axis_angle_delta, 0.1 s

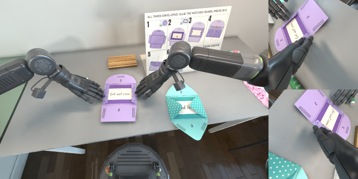R 420 -116 28, -1 -34 -94, 2 94 -34, 31, tips 56 103 75, 27 144 97, 4 154 101, -18 145 97, -40 123 85. L 399 259 24, -1 31 -95, -5 95 31, 29, tips 55 -104 74, 27 -143 97, 4 -153 102, -18 -145 98, -40 -123 85. Base. Head 0 49. Camera 146 0 495, 53 0 -85, 0 -100 0

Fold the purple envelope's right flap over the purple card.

right position: 0.0 -0.5 -1.1; rotation: -0.93 0.30 -0.21 0.1; gripper: 3.0; thumb: 0.0 0.0 0.1; middle: 0.0 -0.1 0.1; ring: 0.0 0.0 0.0; little: 0.0 0.0 0.0
left position: 0.0 0.3 -0.5; rotation: 0.97 0.25 0.05 1.4; gripper: 1.4; thumb: 0.0 0.0 0.0; index: 0.0 0.0 0.0; middle: 0.0 0.9 0.8; ring: 0.0 0.0 0.0; little: 0.0 0.0 -0.1
base: 0.0 0.0 0.0
